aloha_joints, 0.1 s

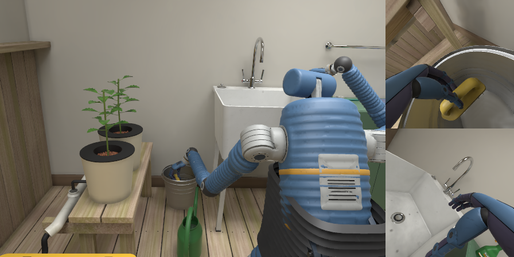R joints 104 45 -30 128 68 -92 38, 675 -179 948, 35 19 -92, 80 44 40, 116, tips 15 -27 139, 23 111 142, 6 111 142, -11 112 137. L joints 64 15 2 57 -27 -88 91, 919 583 210, 9 3 -100, 16 -99 -1, 23, tips 15 -17 145, 23 -56 142, 5 -55 143, -10 -54 138. Torso joints 24. Camera -955 563 1244, 94 -4 -33, -3 -100 3
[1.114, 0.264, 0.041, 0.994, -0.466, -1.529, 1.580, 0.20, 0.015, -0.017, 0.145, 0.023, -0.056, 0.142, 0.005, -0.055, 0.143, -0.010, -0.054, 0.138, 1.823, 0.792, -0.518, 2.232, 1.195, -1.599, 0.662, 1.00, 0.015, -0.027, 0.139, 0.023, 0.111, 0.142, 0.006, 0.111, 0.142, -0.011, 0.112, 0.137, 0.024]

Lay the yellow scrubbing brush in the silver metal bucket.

[1.119, 0.263, 0.016, 0.885, -0.462, -1.446, 1.646, 0.07, 0.017, -0.063, 0.140, 0.020, -0.036, 0.132, 0.005, -0.039, 0.135, -0.010, -0.047, 0.135, 1.821, 0.793, -0.518, 2.233, 1.194, -1.598, 0.662, 1.00, 0.015, -0.027, 0.139, 0.023, 0.111, 0.142, 0.006, 0.111, 0.142, -0.011, 0.111, 0.137, 0.025]
